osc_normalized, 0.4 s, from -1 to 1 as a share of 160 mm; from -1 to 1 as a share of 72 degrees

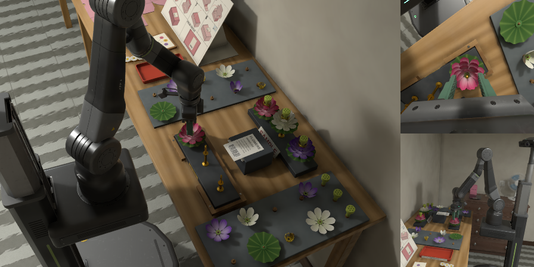R 387 107 905, 0 0 -100, 36 93 0, 46. Base. Camera 65 -868 2060, 23 61 -76, 94 -34 0

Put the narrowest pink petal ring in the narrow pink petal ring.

[0.002, -0.001, -0.010, 0.000, 0.000, 0.000, -0.10, 0.000, 0.000, 0.000]
